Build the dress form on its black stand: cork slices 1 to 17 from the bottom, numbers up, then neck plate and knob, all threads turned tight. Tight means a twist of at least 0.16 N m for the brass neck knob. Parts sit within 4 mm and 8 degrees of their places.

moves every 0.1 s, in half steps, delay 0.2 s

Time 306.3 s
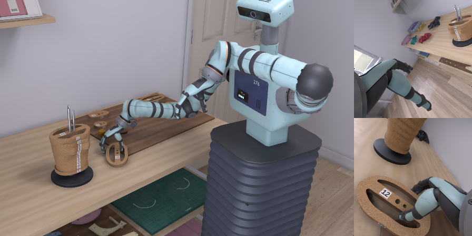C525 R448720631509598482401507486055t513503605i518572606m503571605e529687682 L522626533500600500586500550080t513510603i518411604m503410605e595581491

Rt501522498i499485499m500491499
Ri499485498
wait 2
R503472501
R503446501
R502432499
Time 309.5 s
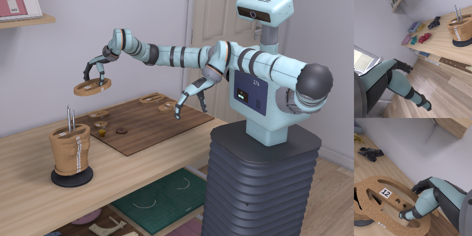C525 R432637612488597479416502555052t513505605i517570605m503570605e483623673 L522626534500600500586500550080t513510603i518411604m503410605e595581491

R452492435499514503500
R465494453499508503500
R484496475
hold
R503498501t500522497m501492498
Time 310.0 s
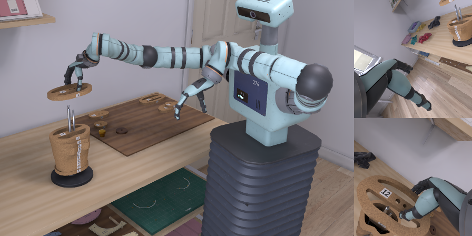C525 R417635595483597482428500569052t513505605i517570605m503570605e481618646 L522626533500600500586500550080t513510603i518411604m503410605e595581491

hold
hold
hold
hold
hold
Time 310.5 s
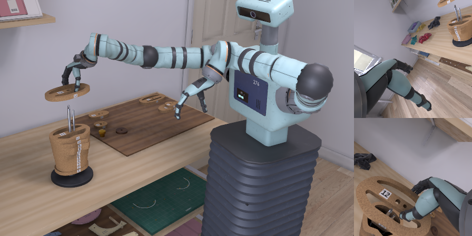C525 R416635594483597482427500569052t512505604i517570605m504569605e482618644 L522626533500600500586500550080t513510603i518411604m503410605e595581491

R505496502
hold
R504498503
hold
hold
